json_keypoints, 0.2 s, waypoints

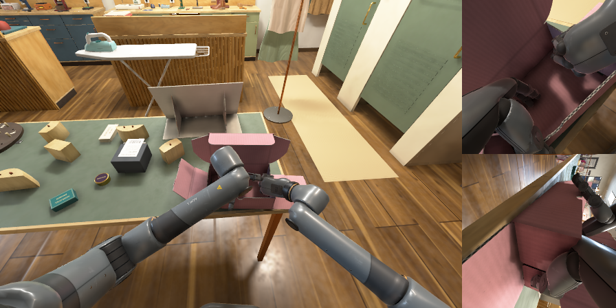R 565 -122 33, 84 -5 -55, 2 100 -6, 0, tips 15 37 123, 24 51 125, 6 50 123, -14 43 56. L 490 13 37, -33 4 -94, -94 10 33, 96, tips 17 16 121, 29 -103 124, 6 -99 125, -17 -98 121. Base. Head 3 46. Camera 126 4 626, 70 3 -71, 5 -100 0
{"right": {"points": [464.3, -116.3, 98.3, 564.3, -132.4, 33.2, 564.8, -112.4, 32.0], "thumb": [15.4, 36.8, 122.9], "index": [23.8, 50.7, 124.6], "middle": [5.6, 50.0, 122.9], "ring": [-13.6, 42.8, 56.1]}, "left": {"points": [529.8, 9.0, 150.5, 435.6, 18.9, 56.8, 544.3, 7.6, 18.1], "thumb": [16.8, 15.7, 120.8], "index": [28.8, -103.4, 124.3], "middle": [5.6, -98.7, 124.6], "ring": [-17.2, -98.0, 121.0]}, "base": [0.0, 0.0, 0.000], "head": [0.050, 0.798]}

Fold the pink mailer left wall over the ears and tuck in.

{"right": {"points": [468.3, -117.5, 91.3, 567.1, -133.9, 24.3, 567.6, -114.0, 23.2], "thumb": [23.1, 64.7, 110.0], "index": [22.8, 36.5, 118.2], "middle": [5.6, 41.0, 118.9], "ring": [-13.5, 42.8, 56.0]}, "left": {"points": [528.7, 8.5, 175.1, 433.8, 19.0, 82.2, 542.1, 7.3, 42.5], "thumb": [16.8, 12.7, 121.8], "index": [28.8, -106.4, 123.3], "middle": [5.6, -106.7, 124.6], "ring": [-18.1, -103.7, 121.0]}, "base": [0.1, 0.0, 0.000]}
